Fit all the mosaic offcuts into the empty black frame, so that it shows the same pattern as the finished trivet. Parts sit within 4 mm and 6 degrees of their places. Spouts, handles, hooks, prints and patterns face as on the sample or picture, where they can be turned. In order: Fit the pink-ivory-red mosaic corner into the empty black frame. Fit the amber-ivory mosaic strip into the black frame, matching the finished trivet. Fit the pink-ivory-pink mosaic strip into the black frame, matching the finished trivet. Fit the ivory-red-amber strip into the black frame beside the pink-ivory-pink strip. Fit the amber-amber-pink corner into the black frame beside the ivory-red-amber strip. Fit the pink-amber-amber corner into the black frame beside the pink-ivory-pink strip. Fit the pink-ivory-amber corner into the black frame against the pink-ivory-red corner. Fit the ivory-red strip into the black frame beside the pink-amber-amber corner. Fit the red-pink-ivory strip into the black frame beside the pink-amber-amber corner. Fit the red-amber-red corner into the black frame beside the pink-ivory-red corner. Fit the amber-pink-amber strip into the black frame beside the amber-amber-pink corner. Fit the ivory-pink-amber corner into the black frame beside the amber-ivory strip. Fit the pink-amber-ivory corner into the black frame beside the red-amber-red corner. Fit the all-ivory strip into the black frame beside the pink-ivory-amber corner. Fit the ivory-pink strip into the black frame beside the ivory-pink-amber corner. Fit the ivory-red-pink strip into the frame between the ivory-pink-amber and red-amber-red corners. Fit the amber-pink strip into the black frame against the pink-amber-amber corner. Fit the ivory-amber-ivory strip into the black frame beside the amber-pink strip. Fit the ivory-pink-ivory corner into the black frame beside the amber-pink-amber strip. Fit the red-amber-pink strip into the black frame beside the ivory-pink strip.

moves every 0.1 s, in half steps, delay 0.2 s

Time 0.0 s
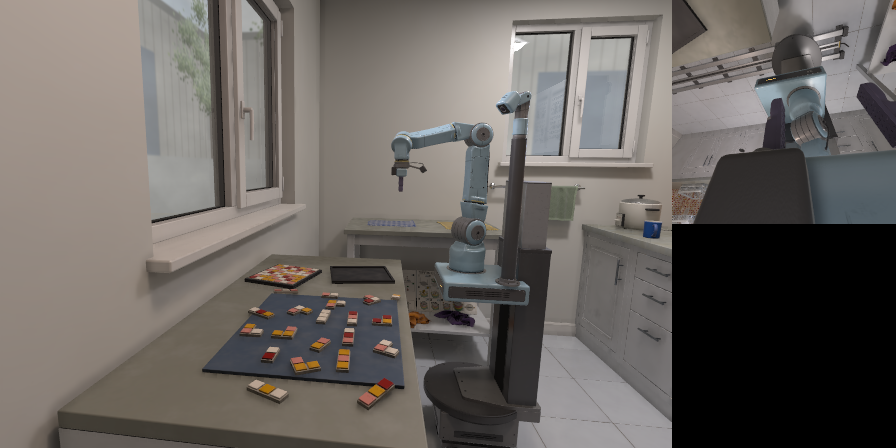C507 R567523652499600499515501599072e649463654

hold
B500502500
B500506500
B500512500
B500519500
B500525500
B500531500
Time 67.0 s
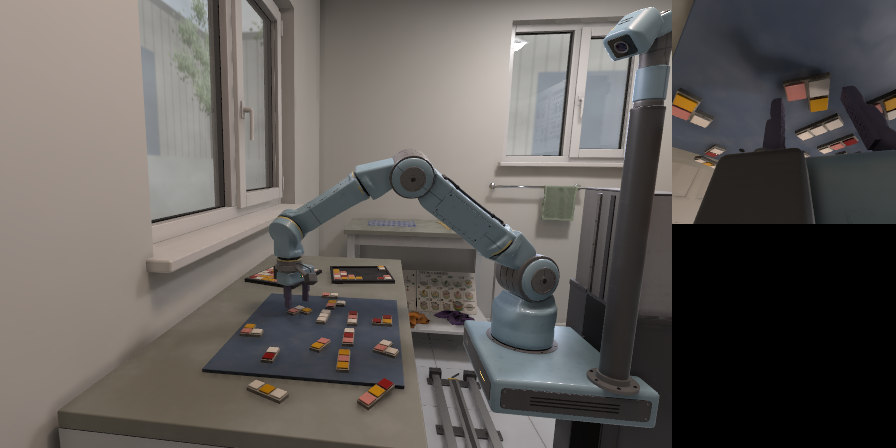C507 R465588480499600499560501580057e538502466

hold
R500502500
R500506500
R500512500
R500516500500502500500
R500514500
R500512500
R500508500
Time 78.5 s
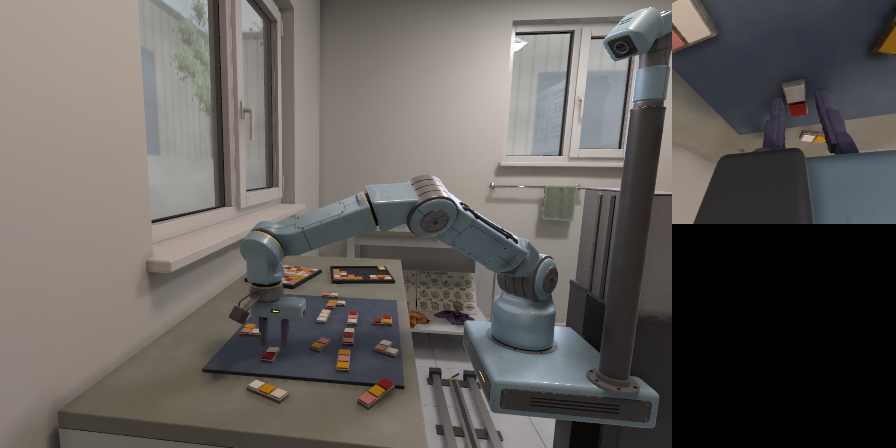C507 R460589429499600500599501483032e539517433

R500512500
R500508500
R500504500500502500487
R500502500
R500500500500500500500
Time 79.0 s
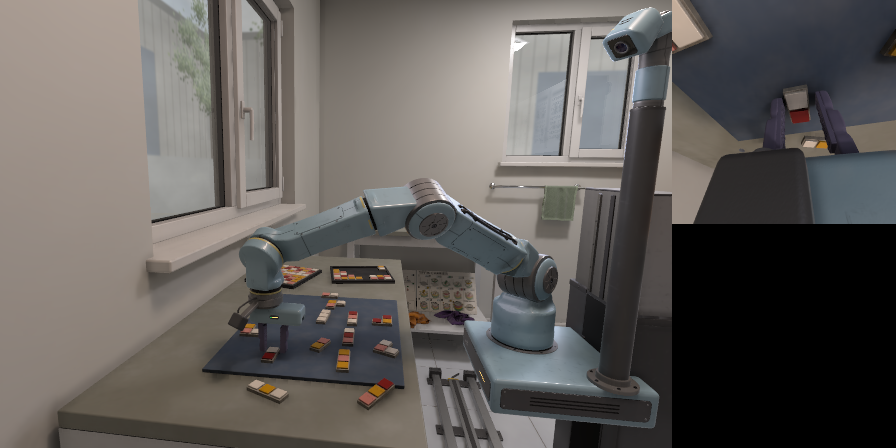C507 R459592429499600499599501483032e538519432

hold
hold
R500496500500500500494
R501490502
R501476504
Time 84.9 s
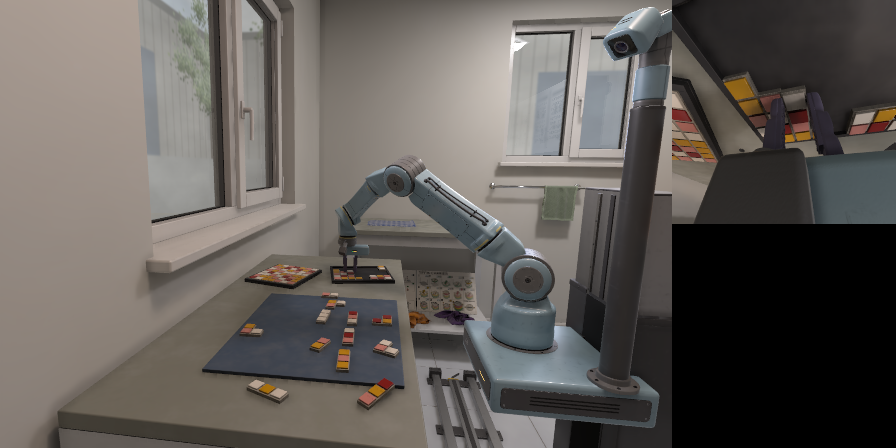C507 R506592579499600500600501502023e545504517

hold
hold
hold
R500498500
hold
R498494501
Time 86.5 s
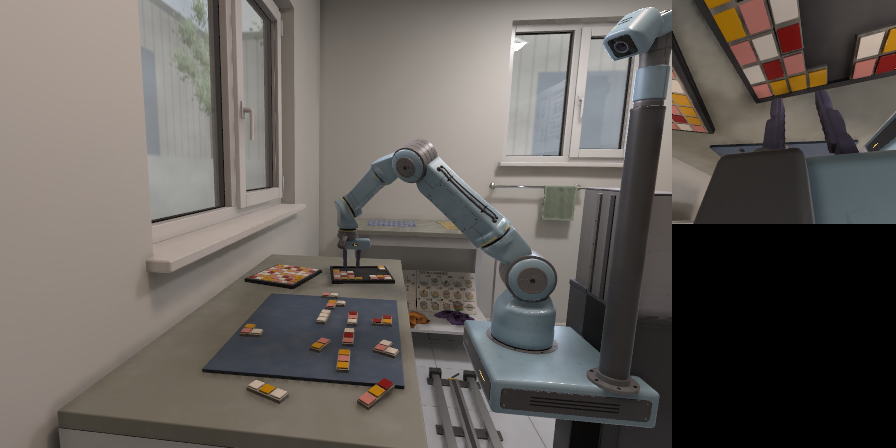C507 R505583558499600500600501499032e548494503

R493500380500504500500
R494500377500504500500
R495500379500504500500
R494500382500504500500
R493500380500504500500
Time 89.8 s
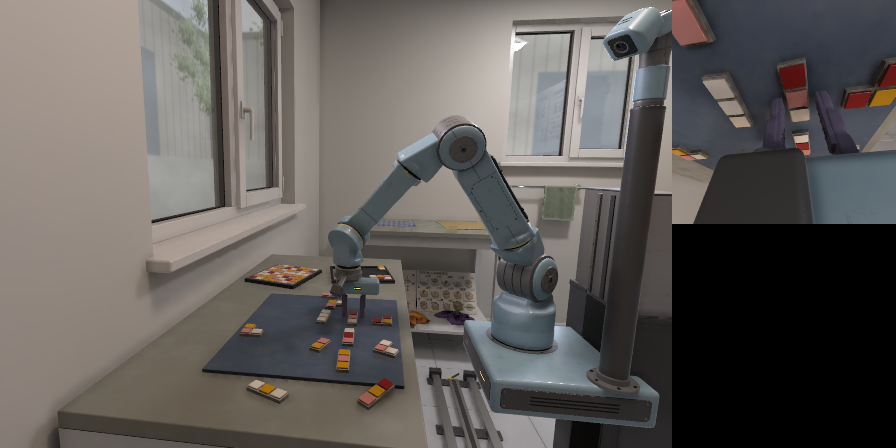C507 R502592473498600500600502491032e559485451

hold
hold
hold
R500496500500500500494
R500490500
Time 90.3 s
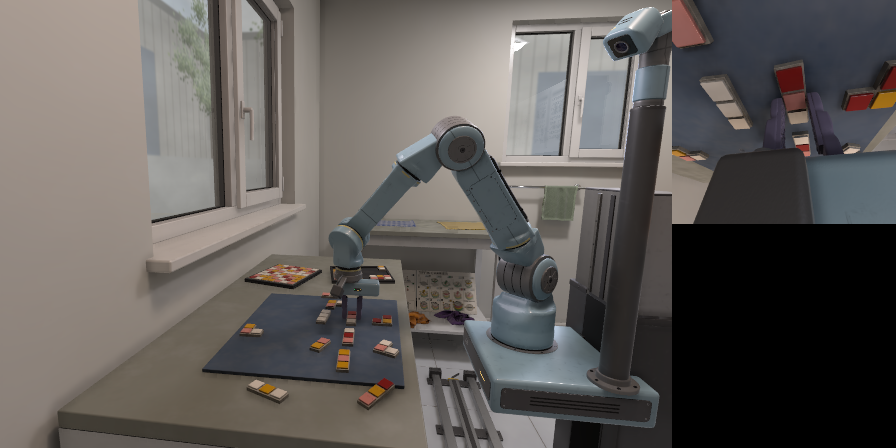C507 R502592473498600499600502491023e559485452

R501478504500498500500
R499466513500494500500e517488503
R500462533500486500500
R502466554502478499500
R501478583499468498500
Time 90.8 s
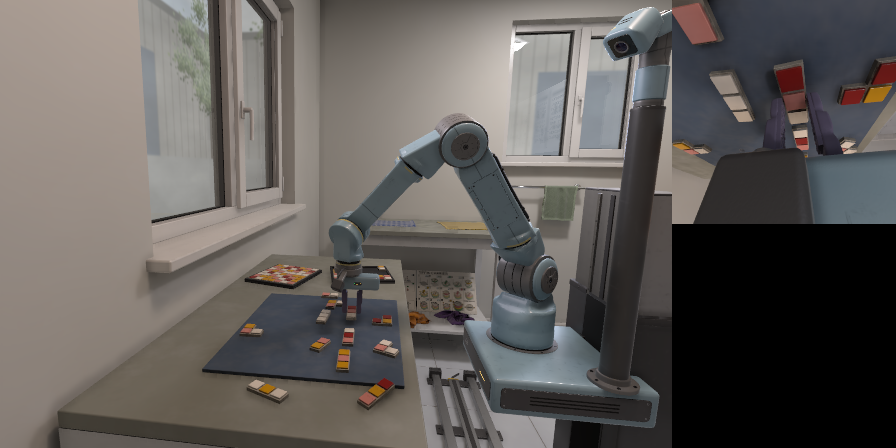C507 R502588474498600499600502493023e561483452

R502492602499458498500
R503498618500454500500
R505500621500452500500
R503500625500450500500
R501500626500450500500
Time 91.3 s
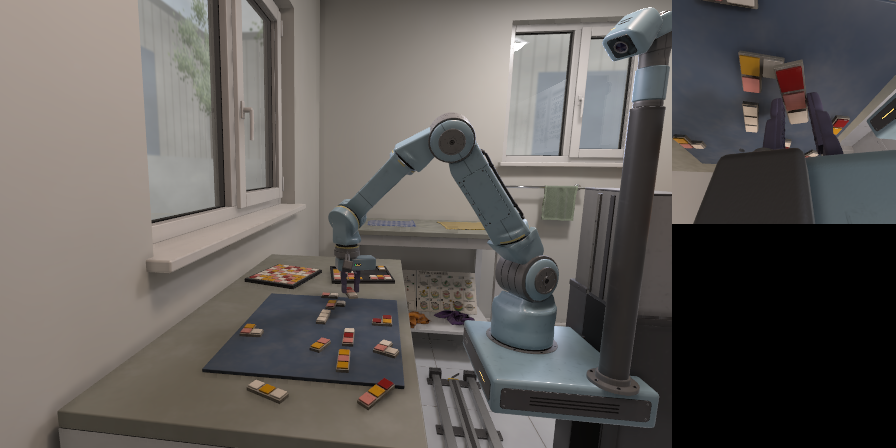C507 R502583497499600499597501525023e560481468

R502500620500450500500
R503500622500450500500
R503500622501452502500
R503500622501452502500
R502500623502450499500
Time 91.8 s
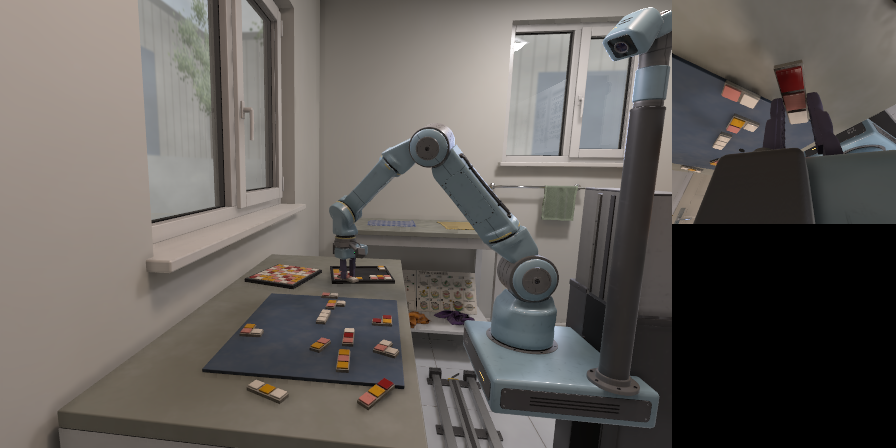C507 R503583531500600499575501566023e555485491

R502500623502450499500
R502500623501450502500
R503500622501450502500
R503500618500452500500
R501500612500456500500
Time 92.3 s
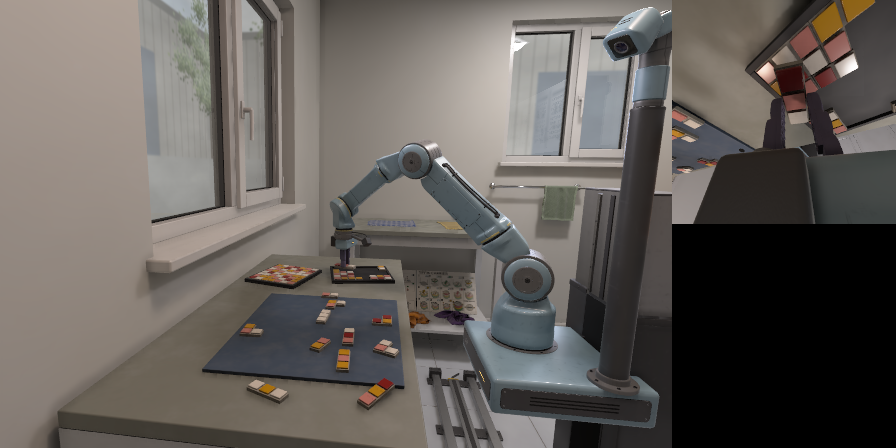C507 R503583565500600500537500593023e554493514

R502504592501464502500
R500510567501474502500
R501520538500484500500
R499528517500492500500
R499522506
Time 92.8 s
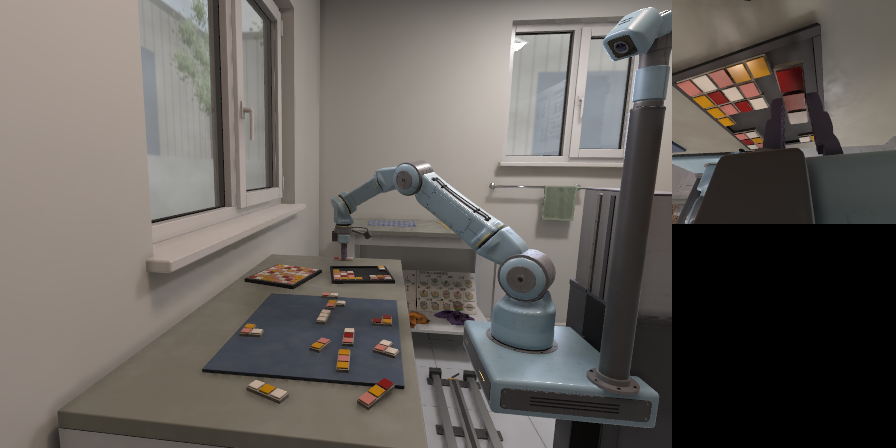C507 R503584592500600500501500600023e554507533

R498514501
R500506500
hold
hold
hold
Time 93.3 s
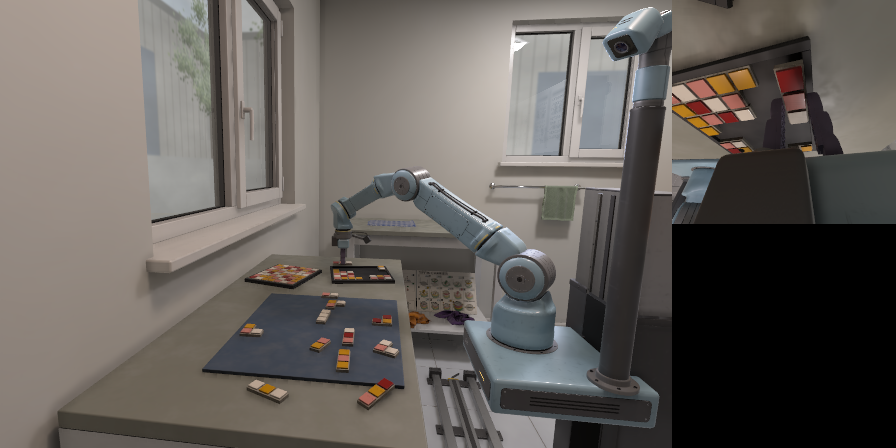C507 R503589594500600500497500600023e554510536

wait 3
R500502500
R500504500500498500500
R500506500
R500508500
R500512500
R500514500
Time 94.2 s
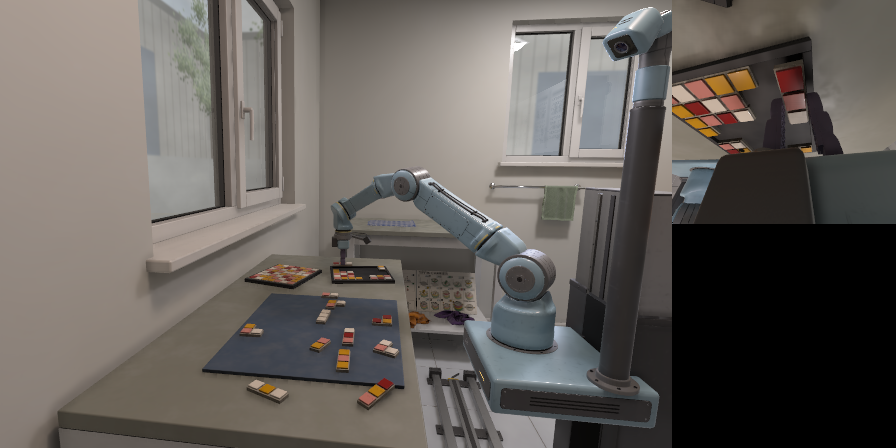C507 R503589594500600500497500600023e554510536

R500512500
R498508501
R496504501
R496502501
hold
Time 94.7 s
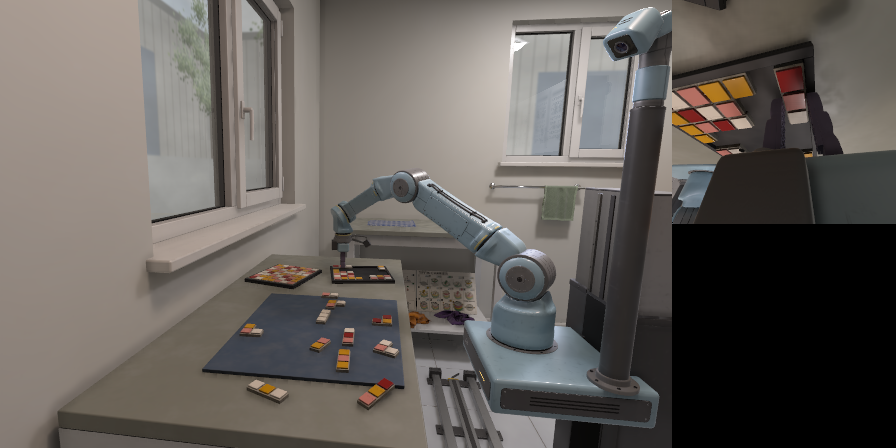C507 R503592594500600500497500600023e553512537

hold
R500500500500500500510
R500500500500500500505
hold
hold
hold
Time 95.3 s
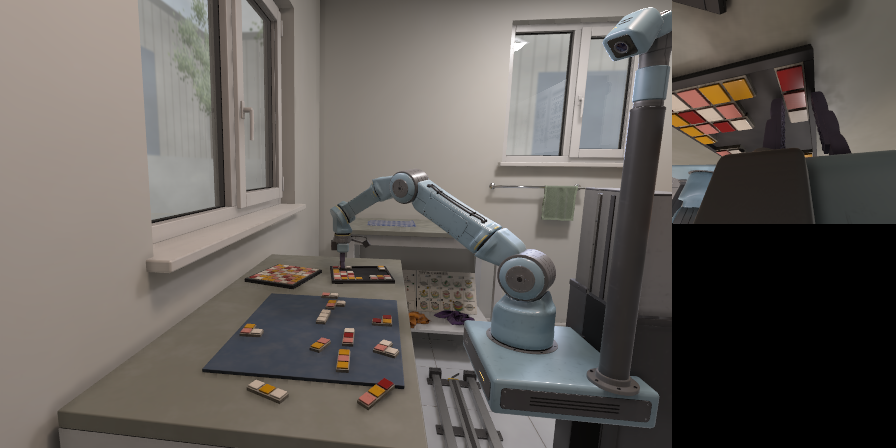C507 R503593594500600500497500600028e553512537

hold
R499496498
R499492498
R501484497500502500504
R503472493
R505464478500508500500
R508462457500518500500e503456457
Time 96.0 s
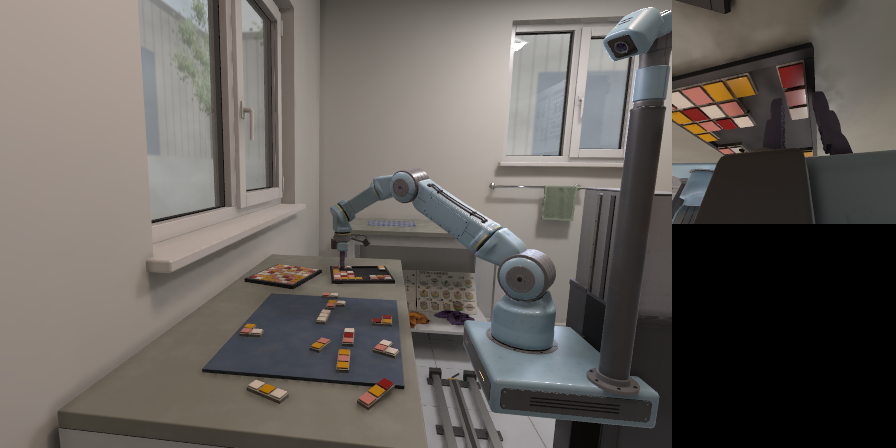C507 R503591594500600500497500600029e553511536

R511472433500530500500
R514484405500538500500
R519494387500546500500
R519498380500550500500
R522500376499552498500
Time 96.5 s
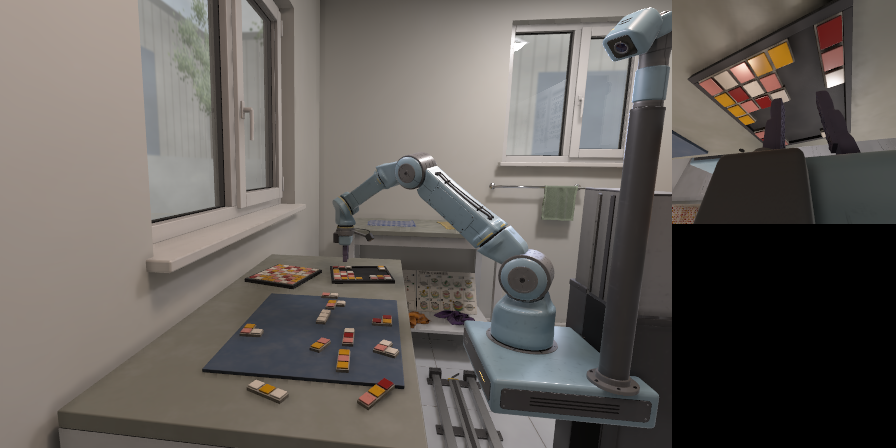C507 R505583579500600500518500598032e555498524

R520500377499550498500
R520500377499550498500
R521500374500550500500
R520500377500550500500
R520500377499552498500
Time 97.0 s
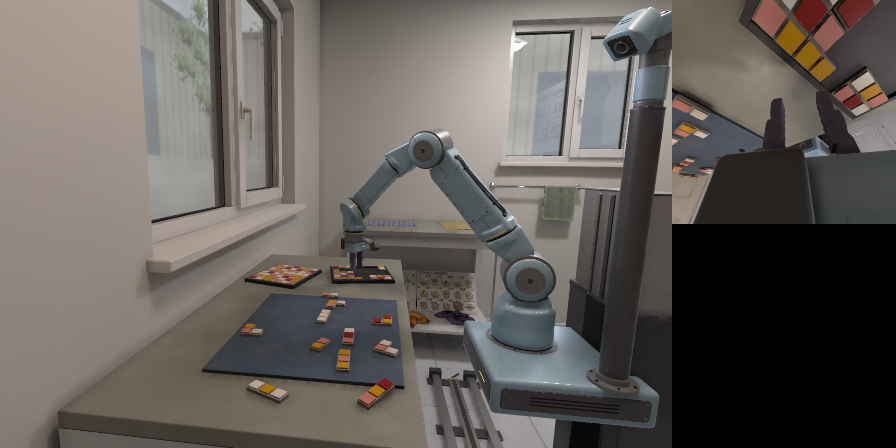C507 R511583546500600499562501579032e559484500

R518500378499552498500
R520500377500552500500
R520500377500552500500e532480422
R519500380500550500500e532484424
R521500381500548500500
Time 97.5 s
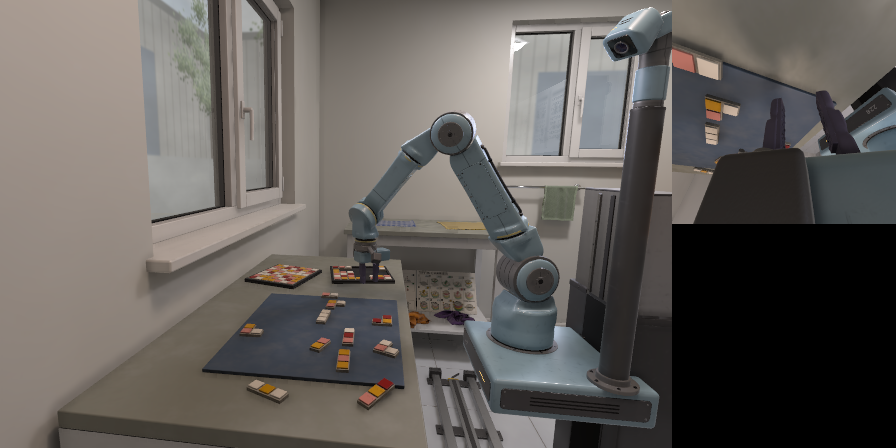C507 R517583512499600500591501541032e567476479

R520498384500548500500
R517502398500544500500
R512506420500534500500
R508512447498522501500
R503522472498512501500
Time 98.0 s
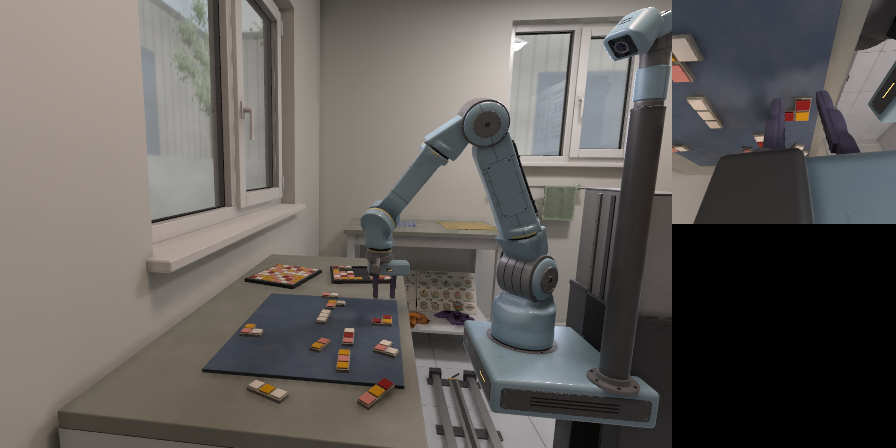C507 R523583481498600500600502497032e576473461

R502524489
R501520497499502498500
R500510500
hold
hold
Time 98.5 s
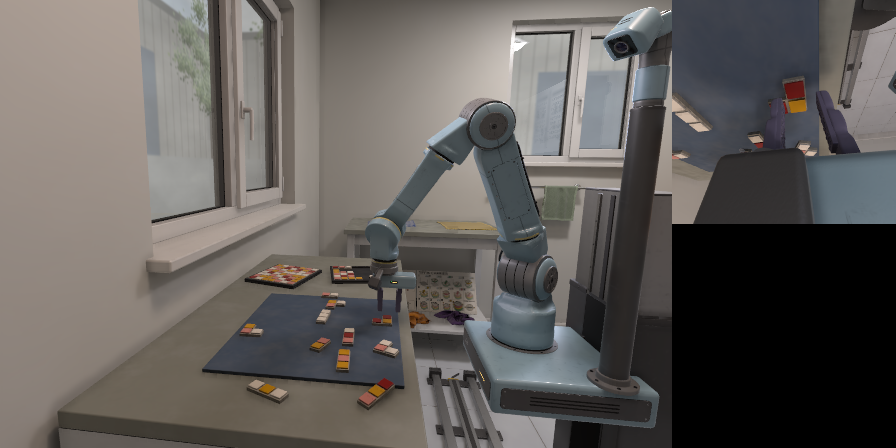C507 R524588473498600500599501485032e575474456

R500500500
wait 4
R500504500
R500508500
R500512500
R500514500
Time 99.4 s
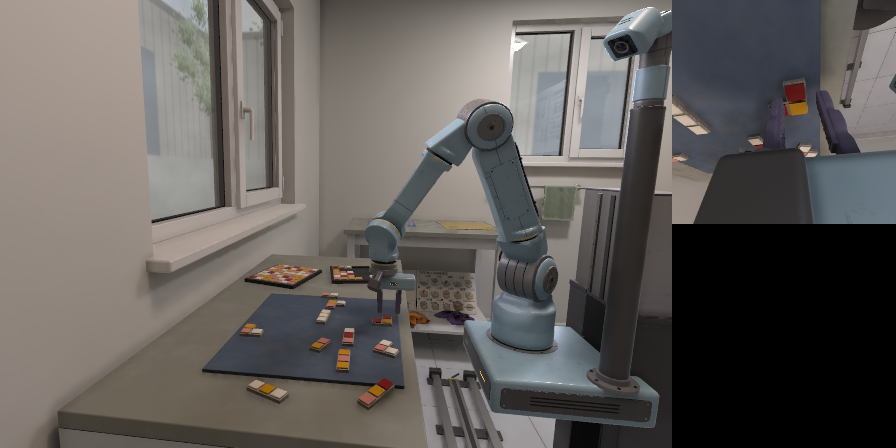C507 R524589473499600499599501485032e574475456

R500514500
R499510498
R499506498
R498504501501500502487
hold
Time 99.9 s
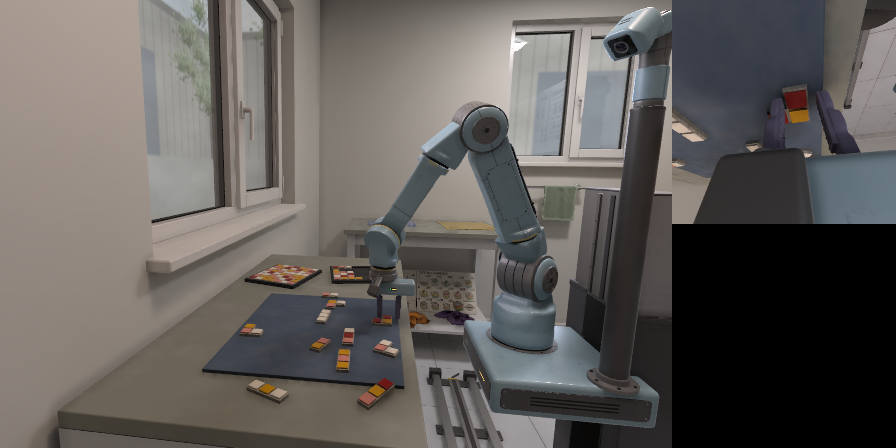C507 R524592473499600499599501485032e572476456

hold
hold
hold
hold
R502500499499500498494
R502496499
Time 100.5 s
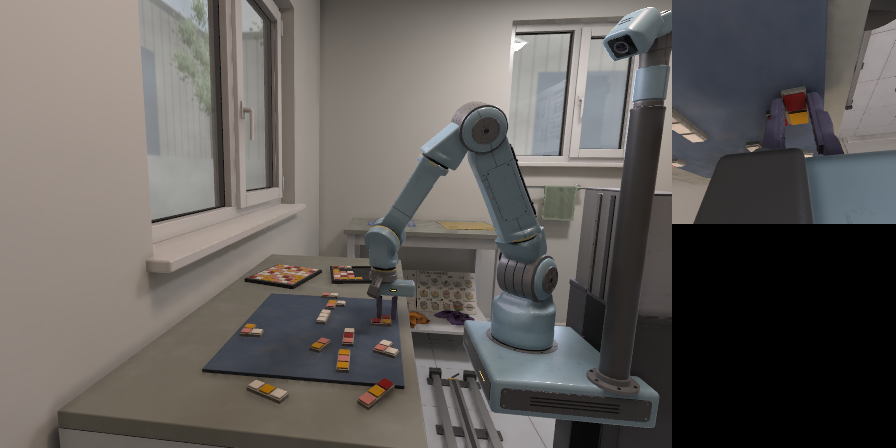C507 R524592473498600500599502485024e571476456

R500490500
R499476506
R502466513
R505464533
R507468555500498500500
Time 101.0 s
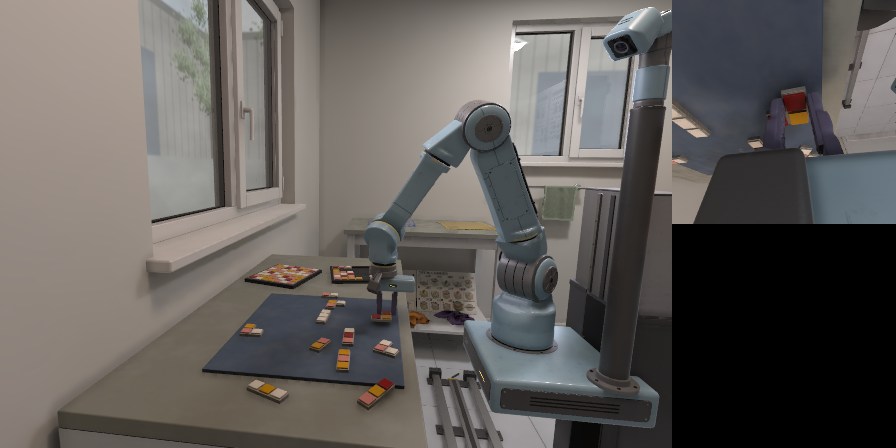C507 R524589474499600499599501485023e573475456

R510478582500496500500
R515490600500494500500
R515498614500494500500
R516500619500494500500
R516500623502494499500
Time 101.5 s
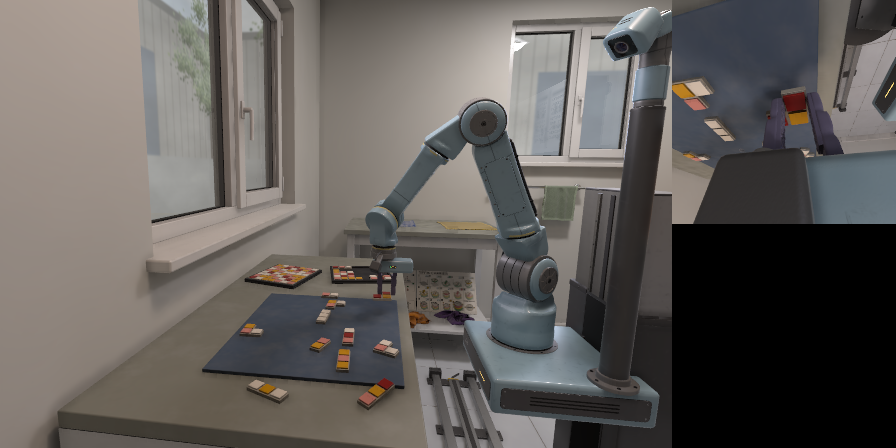C507 R527583494499600499599501489023e577472466

R517500621502496499500
R518500622500494500500
R518500622500494500500
R515500622503494501500
R516500623503494501500
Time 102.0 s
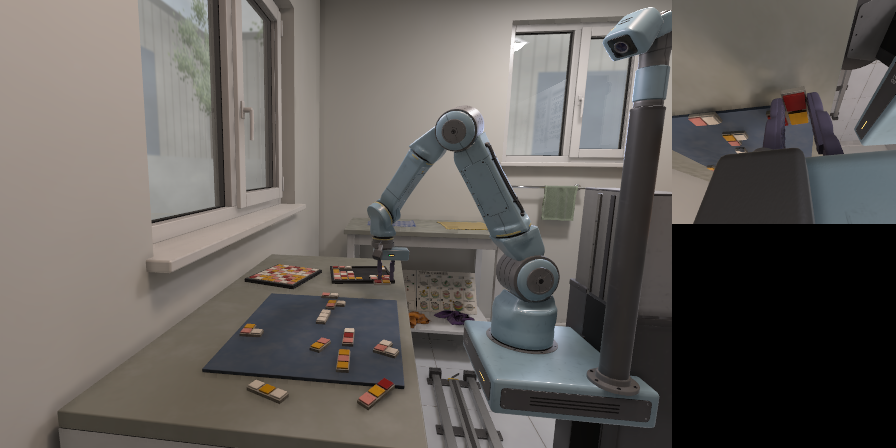C507 R531583528499600499600501494023e570474482

R516500623500494500500
R517500621500494500500
R516500619
R516500612500496500500
R511504591500496500500
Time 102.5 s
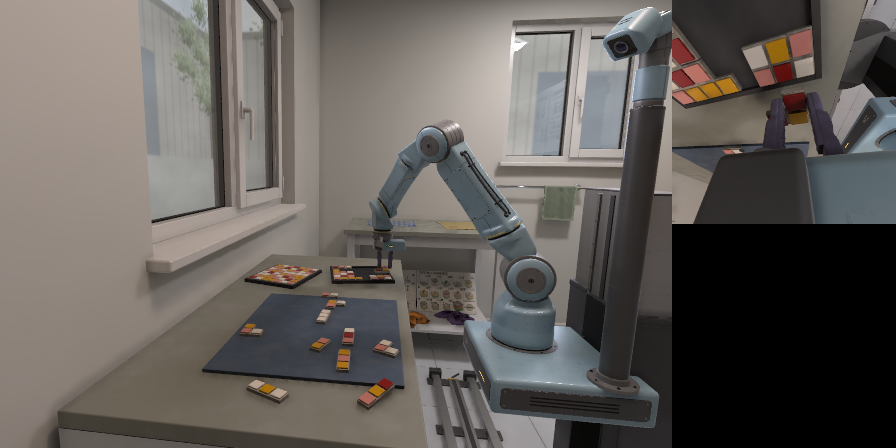C507 R535583561499600500600501500023e564481501

R510510567501496502500e487528542
R505520537e486522526
R502526518e489518519
R500522507e493512512
R498514501e496506505
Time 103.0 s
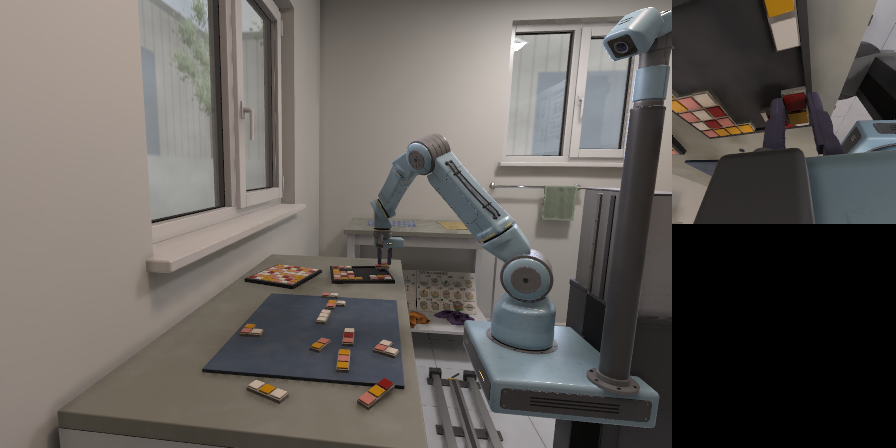C507 R537586580499600500600501503023e561489516

R499508498
hold
hold
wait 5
R501504502499500498500
R501506502
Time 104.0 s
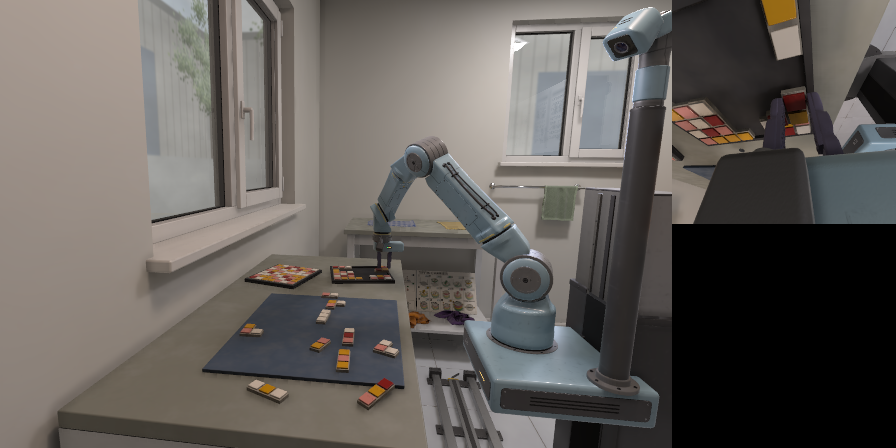C507 R537589580499600500600501503023e559490517

R501508502500502500500
R500512500
R500514500
R501512497
R501508494
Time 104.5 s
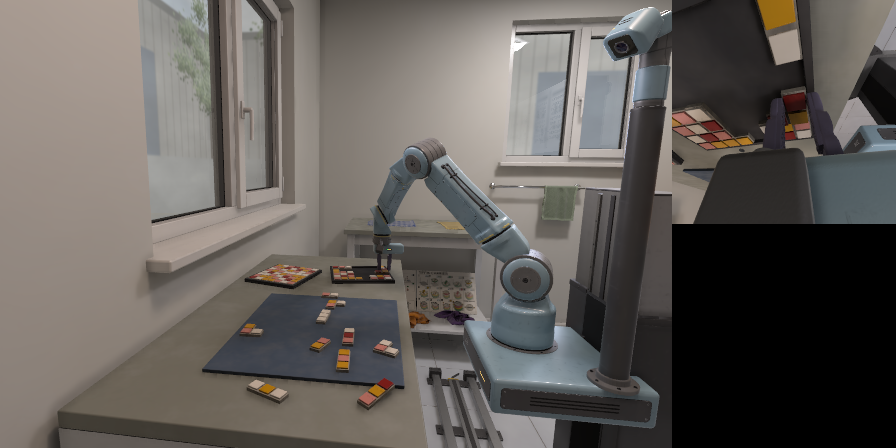C507 R537591581499600500600501502023e559492518

hold
hold
hold
R500500500500500500510
R500500500500500500505
hold
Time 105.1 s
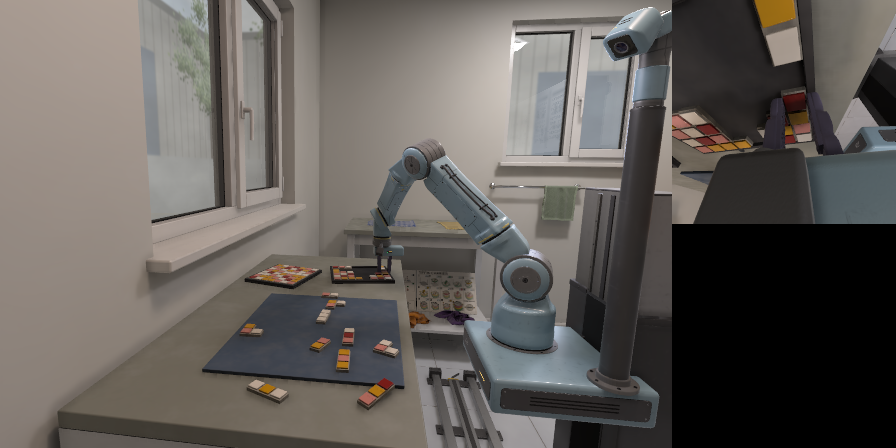C507 R538593580499600500600501502023e558492518

hold
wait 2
R500496500
R500492500
R499484498502500499503
R498470494
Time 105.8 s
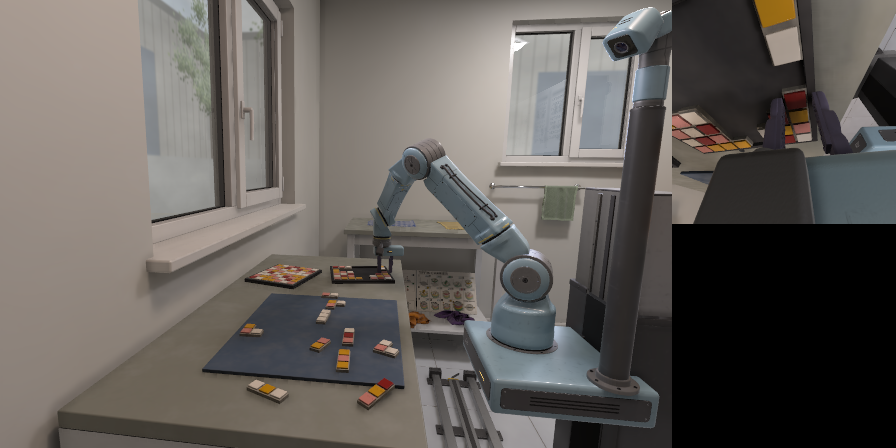C507 R538592580499600500600501502028e558492518

R494462480
R489464462
R483474437
R477486414497502499500
R472494399
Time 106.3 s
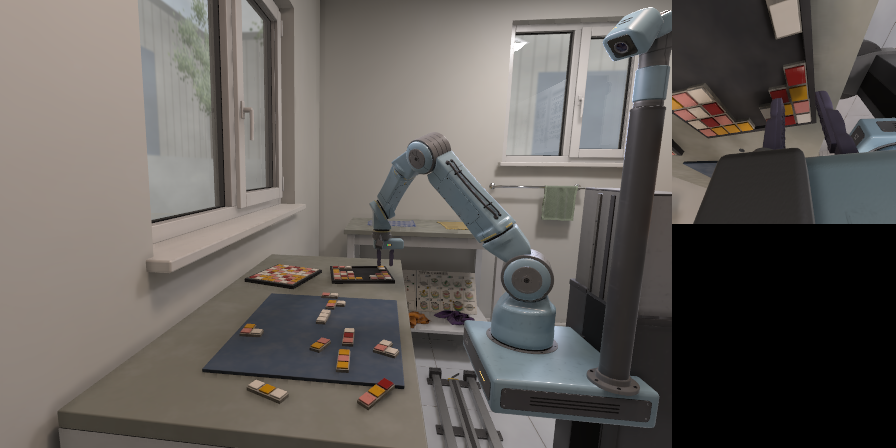C507 R536585575499600501600501502031e560487512

R469498391500502500500
R470500388
R468500389500502500500
R468500389
R471500390500502500500
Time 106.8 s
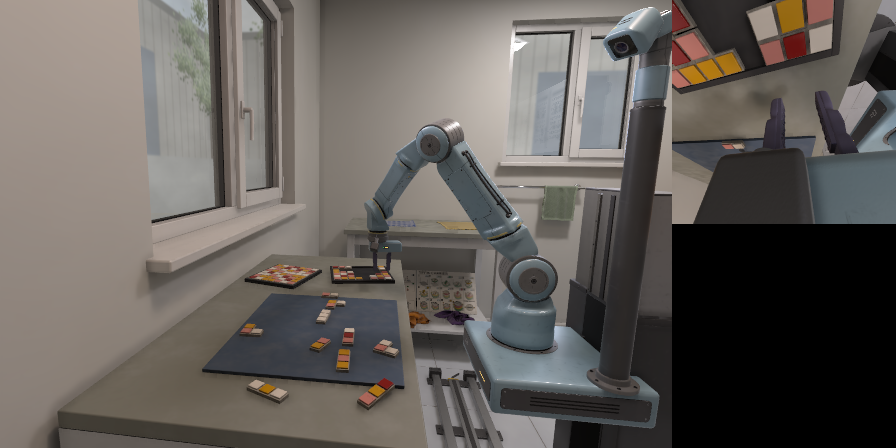C507 R529583548499600500600501500031e563480494

R470500388
R469500391500502500500
R468500389
R469500391498502501500
R468500389498504501500
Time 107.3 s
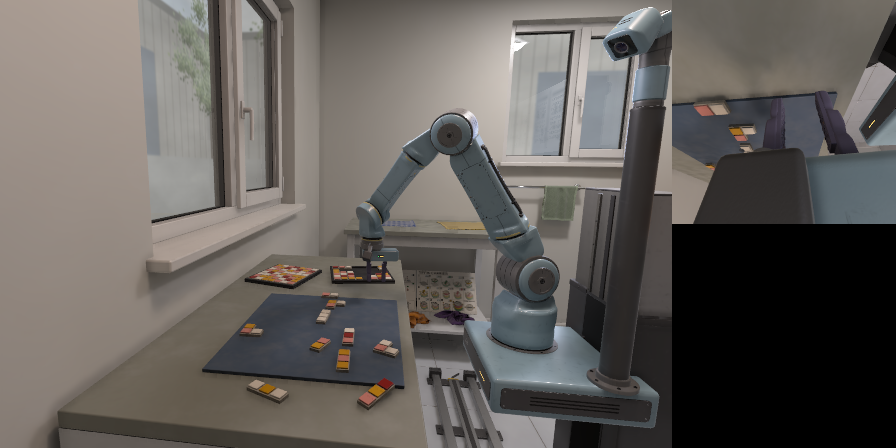C507 R521583518499600500600501498031e566476477

R468500389
R469500387500502500500
R470500393e503510438
R469500391500502500500
R468502389
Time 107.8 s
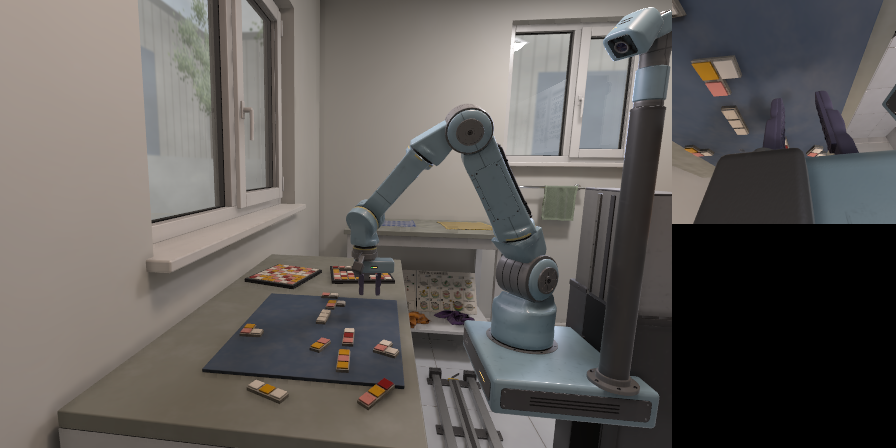C507 R513583487499600500600501495031e569477462

R469500391498502501500
R469500391
R468500389500502500500
R468502389500502500500
R469500394
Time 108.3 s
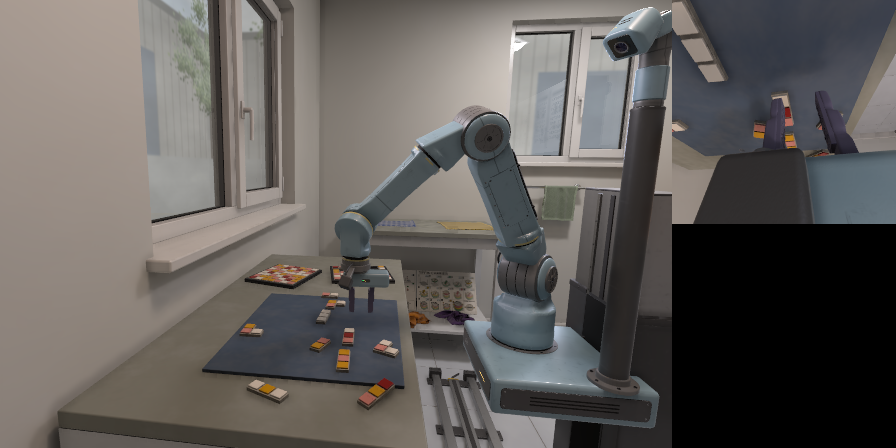C507 R505583457499600499600501494031e569481446

R471500397498502501500
R475502407
R479504428500502500500
R485512452
R492522474
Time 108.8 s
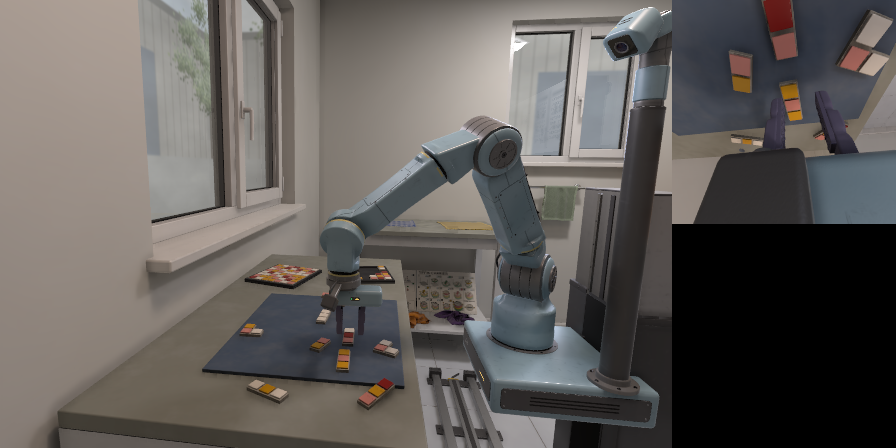C507 R498583428499600499600501492031e567489432

R496524491
R499518498
R500512500
hold
hold
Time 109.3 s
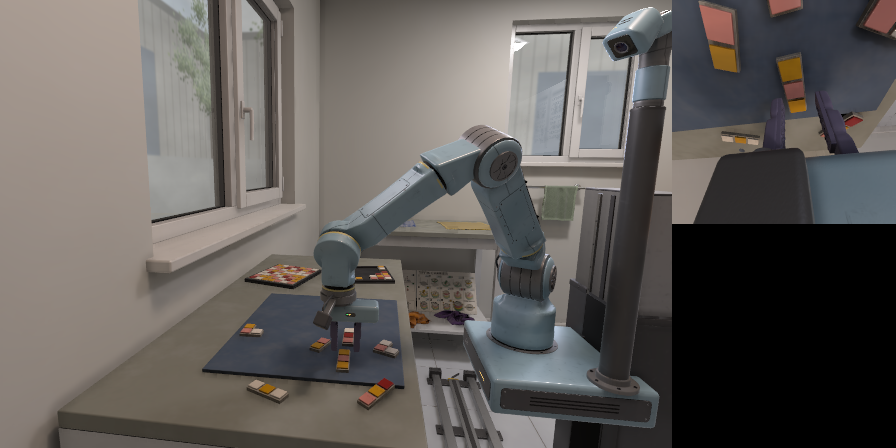C507 R496588421499600499600501491031e565493427

hold
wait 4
R499504498
R497508499
R497512499
R497514499
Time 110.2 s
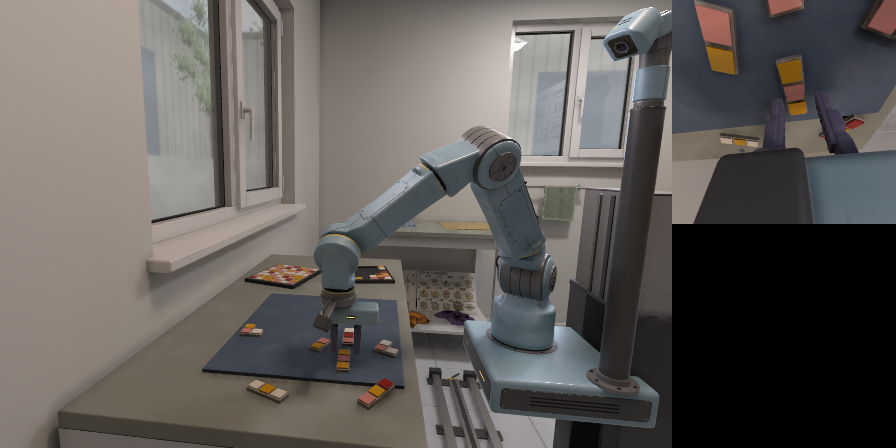C507 R496589420499600499600501491031e565494427

R500514500
R500512500
R500508500
R500504500500500500488
hold
